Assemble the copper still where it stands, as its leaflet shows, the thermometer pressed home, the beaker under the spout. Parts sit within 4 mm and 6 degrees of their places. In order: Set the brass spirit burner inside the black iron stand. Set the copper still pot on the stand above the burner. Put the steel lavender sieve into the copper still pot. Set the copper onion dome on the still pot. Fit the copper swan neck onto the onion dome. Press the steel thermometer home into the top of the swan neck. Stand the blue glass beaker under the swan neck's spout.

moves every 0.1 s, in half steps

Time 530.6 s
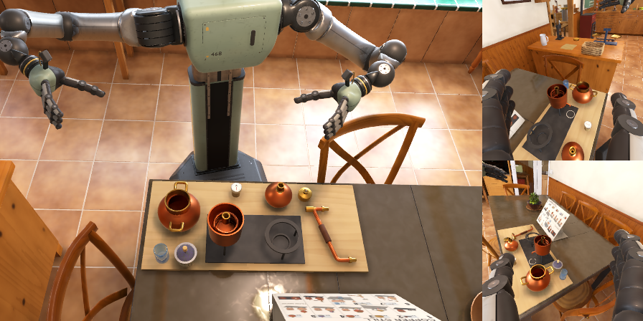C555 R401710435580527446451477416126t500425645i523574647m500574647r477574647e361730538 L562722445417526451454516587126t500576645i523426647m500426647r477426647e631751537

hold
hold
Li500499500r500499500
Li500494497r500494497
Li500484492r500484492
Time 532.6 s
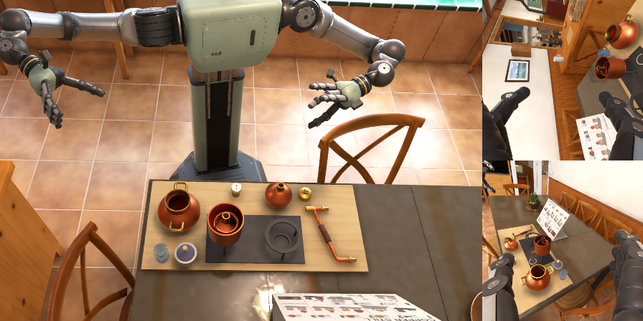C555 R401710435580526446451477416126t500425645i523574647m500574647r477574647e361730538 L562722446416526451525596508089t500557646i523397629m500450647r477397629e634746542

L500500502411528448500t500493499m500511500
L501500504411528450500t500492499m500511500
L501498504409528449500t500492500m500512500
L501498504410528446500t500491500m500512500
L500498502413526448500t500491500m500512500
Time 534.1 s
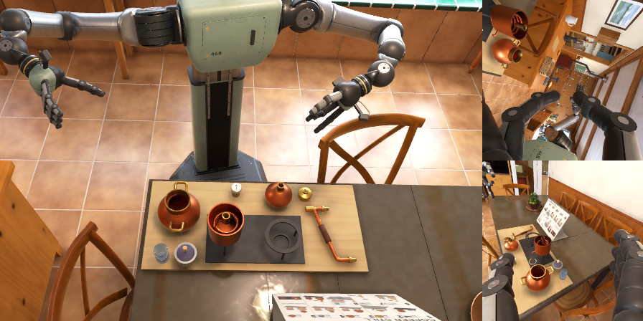C555 R401710435580526446451477416126t500425645i523574647m500574647r477574647e362730538 L562722445416526452485405474019t500523644i523399631m500486644r477399631e639731551

L504506493465512474500t500500501i500498498m500491503r500498498
L510516483490504484500t500499501
L517524471502500485500e503502454
L521532462506502482500e496524429
L522536455507502478500e494520419
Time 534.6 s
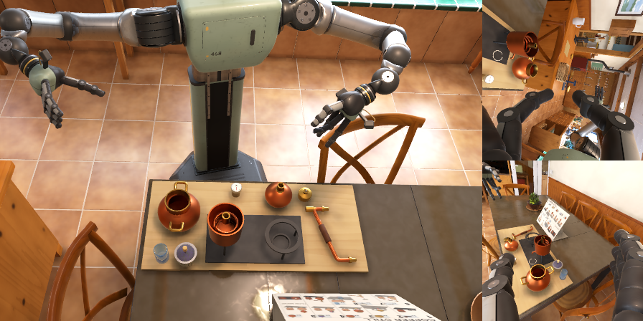C555 R401710436580526446451477416126t500425645i523574647m500574647r477574647e361731538 L565727439419535453469406483024t500522645i523397629m500480646r477397629e640730542

L526550446509502471500
L529562443512504466500
L525574459512506464500e494472427
L520584481513506462500e501454454
L514592507513504462500e503462479
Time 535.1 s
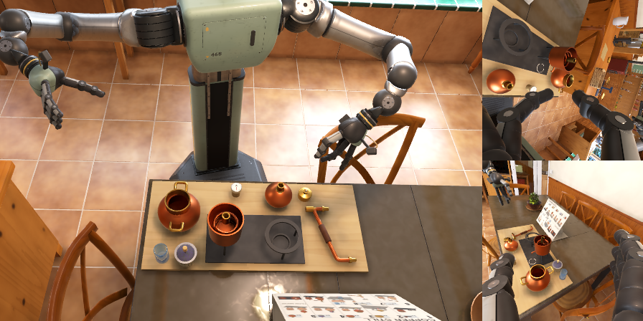C555 R401710435580527446451477416126t500425645i523574647m500574647r477574647e362730538 L572746427432563462442422476024t500522645i523397629m500480646r477397629e638725522

L508598525511504462500e503472487
L506602533511506462500e501478487
L506602533514506464500e498484482
L504604532515508463500e495482470
L502604531516508465500e490486461
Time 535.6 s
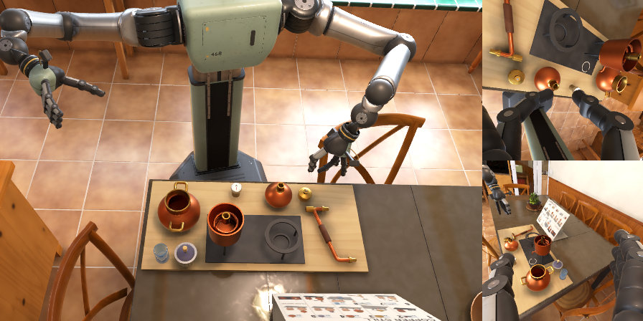C555 R401710435580527446451477416126t500425645i523574647m500574647r477574647e361731538 L574778435459588475416453472024t500522645i523397629m500480646r477397629e638720518

L504604532516508465500e484496454
L502606534515508463500e481498449
L502604534516510465500e477490440
L504602532516510465500e468498432
L505594528515508469500e464500433
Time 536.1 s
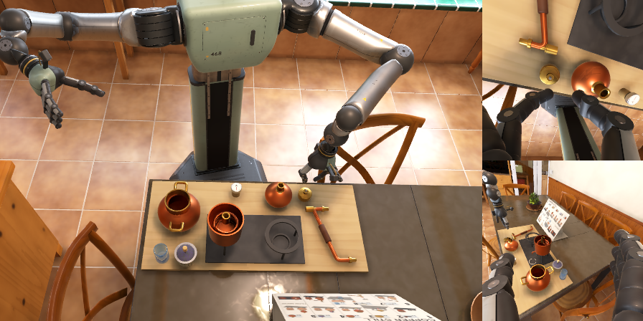C555 R400710435580526446451477416126t500425645i523574647m500574647r477574647e362730538 L576807443487599492404486475024t500522645i523397629m500480646r477397629e632718503

L502584526514506474500e463498437
L503558520509504479500e469498450
L501536514505504486500e477502467
L502516508e490500486
Le497502497
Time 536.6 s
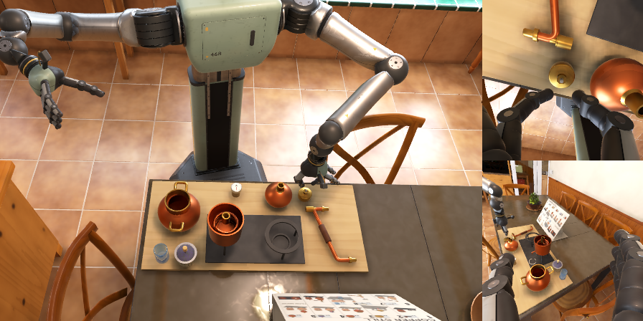C555 R400710435580526446451477416126t500425645i523574647m500574647r477574647e362730538 L576819446500600499402500478024t500522645i523397629m500480646r477397629e626718492

hold
hold
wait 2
L501498504
hold
hold
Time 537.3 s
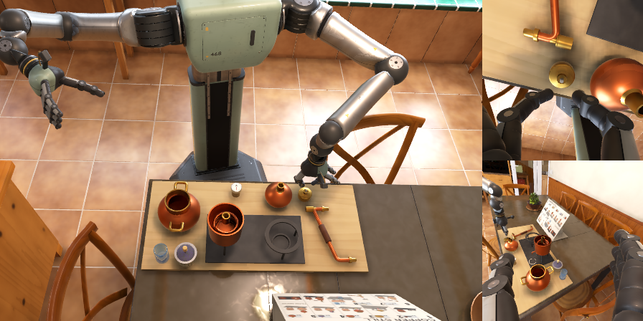C555 R400710435580526446451477416126t500425645i523574647m500574647r477574647e362730538 L576818447500600499402500478024t500522645i523397629m500480646r477397629e626718492

L501500504
L501508504
L503520503
L503536503
L503548503502500500500
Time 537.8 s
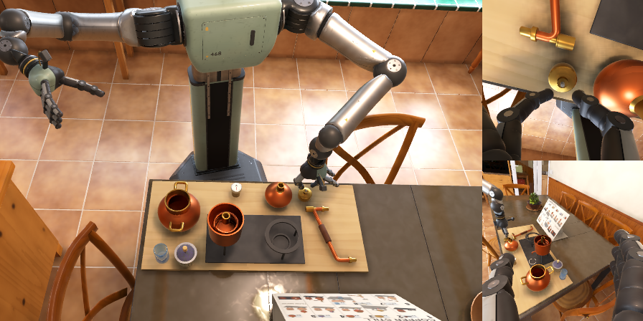C555 R400710435580526446451477416126t500425645i523574647m500574647r477574647e362730538 L577825447500600499402500478024t500522645i523397629m500480646r477397629e625721492

L502548501
L500540502
L501528504
L503514503
hold
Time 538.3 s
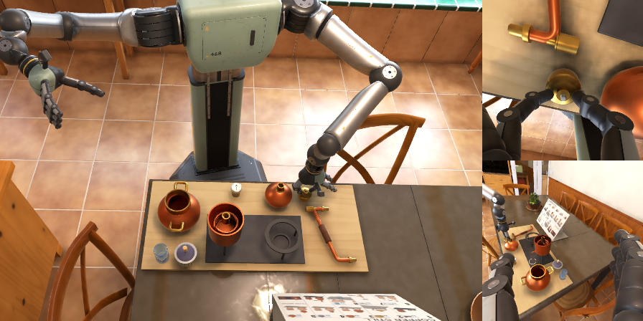C555 R400710435580526446451477416126t500425645i523574647m500574647r477574647e362730538 L577832447501600500402501478024t500522645i523397629m500480646r477397629e623726491

L500504502m500499501
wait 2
Lt500496500m500502501
Lt500495500m500503501
Lm500504501
Lt500494499m500505500
Lt500494500m500506500
Lt500494500
Lt500494499
